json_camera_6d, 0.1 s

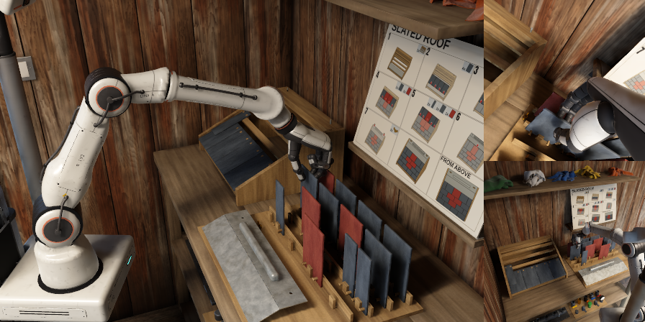R 198 39 1555, 4 88 47, 95 -18 26, 18, tips 21 47 177, 33 86 178, 9 86 178, -14 57 94, -30 56 85. Base. Camera 928, -4 -89 -46
{"arm": {"position": [0.198, 0.039, 1.555], "rotation": [-0.316, -0.432, 0.845, 0.948, -0.183, 0.261], "gripper": 0.018, "thumb": [0.021, 0.047, 0.177], "index": [0.033, 0.086, 0.178], "middle": [0.009, 0.086, 0.178], "ring": [-0.014, 0.057, 0.094], "little": [-0.030, 0.056, 0.085]}, "base": [0.000, 0.000, 0.000]}

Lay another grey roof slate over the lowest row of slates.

{"arm": {"position": [0.199, 0.042, 1.557], "rotation": [-0.317, -0.431, 0.845, 0.947, -0.186, 0.260], "gripper": 0.018, "thumb": [0.021, 0.047, 0.176], "index": [0.034, 0.086, 0.179], "middle": [0.009, 0.086, 0.178], "ring": [-0.014, 0.057, 0.093], "little": [-0.031, 0.056, 0.084]}, "base": [0.000, 0.000, 0.000]}
